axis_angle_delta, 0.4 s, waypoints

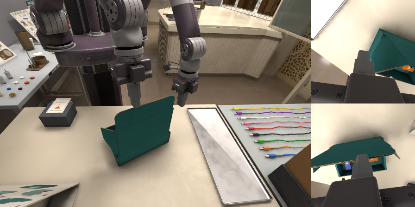R 543 -47 312, 18 -1 -98, -1 -100 1, 0. L 515 171 206, 0 1 -100, 17 -99 -1, 0. Base. Camera 841 -179 581, -63 43 -64, 52 85 6

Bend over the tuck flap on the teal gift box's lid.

right position: -0.4 0.0 -0.7; rotation: 0.25 -0.96 0.13 0.2; gripper: 0.0
left position: -0.1 0.0 0.0; gripper: 0.0
base: 0.0 0.0 0.0
